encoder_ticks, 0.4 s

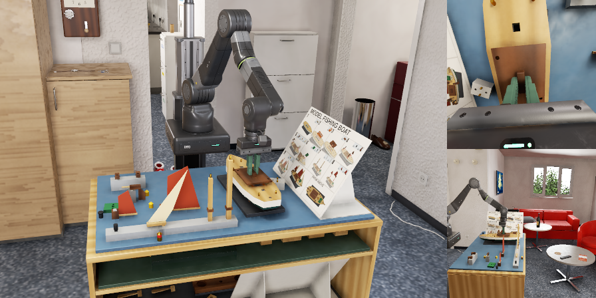R joints -15 50 75 1 55 11, 622 82 121, 0 1 -100, 7 -100 -1, 13. Torso joints 480. Base. Camera 1912 -375 713, -90 24 -35, 25 97 3
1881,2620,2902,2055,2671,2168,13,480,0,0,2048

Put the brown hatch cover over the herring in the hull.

1881,2630,2905,2055,2657,2167,0,480,0,0,2048
